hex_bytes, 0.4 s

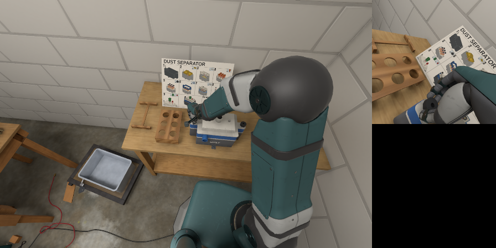R 35 670 447, 0 100 0, -32 0 95, 24, tips 17 25 125, 21 63 126, 4 64 125. Base. Head 21 58. Camera 826, 0 85 53, 100 0 0

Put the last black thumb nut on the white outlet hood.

800800800800800800A567F17EA7FB8018687F5800836802800800800800800
